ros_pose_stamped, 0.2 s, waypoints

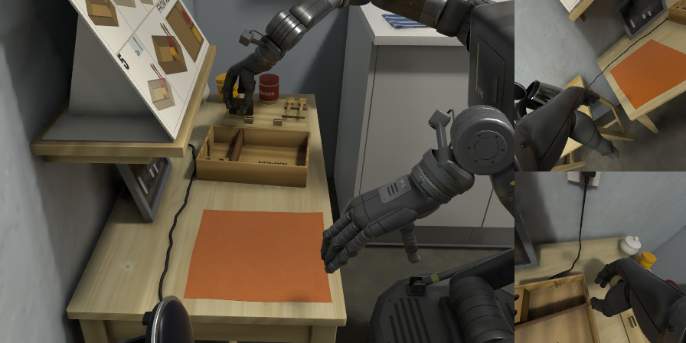R 635 -164 107, 14 26 -95, 72 -68 -8, 27, tips 15 26 125, 23 68 125, 7 67 125, -10 40 65, -22 40 59. L 403 432 158, 0 0 -100, -100 0 0, 96, tips 15 12 123, 21 -106 124, 4 -106 125, -13 -107 122, -28 -104 102. Base. Camera 542 985 641, 3 -85 -53, -100 -4 0
right_pose: {position: {x: 0.6345, y: -0.1643, z: 0.1071}, orientation: {x: -0.910, y: -0.386, z: -0.118, w: 0.095}}
right_gripper: {position: 0.0266}
right_thumb: {thumb_x: 0.0152, thumb_y: 0.0260, thumb_z: 0.1247}
right_index: {index_x: 0.0234, index_y: 0.0678, index_z: 0.1251}
right_middle: {middle_x: 0.0065, middle_y: 0.0673, middle_z: 0.1250}
right_ring: {ring_x: -0.0098, ring_y: 0.0405, ring_z: 0.0653}
right_little: {little_x: -0.0216, little_y: 0.0396, little_z: 0.0590}
left_pose: {position: {x: 0.4026, y: 0.4319, z: 0.1581}, orientation: {x: 0.707, y: -0.707, z: 0.000, w: 0.001}}
left_gripper: {position: 0.0960}
left_thumb: {thumb_x: 0.0150, thumb_y: 0.0120, thumb_z: 0.1231}
left_index: {index_x: 0.0211, index_y: -0.1057, index_z: 0.1242}
left_middle: {middle_x: 0.0040, middle_y: -0.1062, middle_z: 0.1253}
left_ring: {ring_x: -0.0126, ring_y: -0.1069, ring_z: 0.1215}
left_little: {little_x: -0.0281, little_y: -0.1044, little_z: 0.1022}
base: {forward: 0.0000, left: 0.0000, turn_left: 0.000}

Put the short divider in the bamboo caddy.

right_pose: {position: {x: 0.6352, y: -0.2164, z: 0.1071}, orientation: {x: -0.965, y: -0.242, z: -0.078, w: 0.063}}
right_gripper: {position: 0.0264}
right_thumb: {thumb_x: 0.0153, thumb_y: 0.0258, thumb_z: 0.1242}
right_index: {index_x: 0.0234, index_y: 0.0679, index_z: 0.1251}
right_middle: {middle_x: 0.0065, middle_y: 0.0674, middle_z: 0.1250}
right_ring: {ring_x: -0.0098, ring_y: 0.0404, ring_z: 0.0663}
right_little: {little_x: -0.0214, little_y: 0.0396, little_z: 0.0587}
left_pose: {position: {x: 0.4027, y: 0.4316, z: 0.1581}, orientation: {x: 0.707, y: -0.707, z: 0.000, w: 0.001}}
base: {forward: 0.0000, left: -0.0003, turn_left: 0.000}
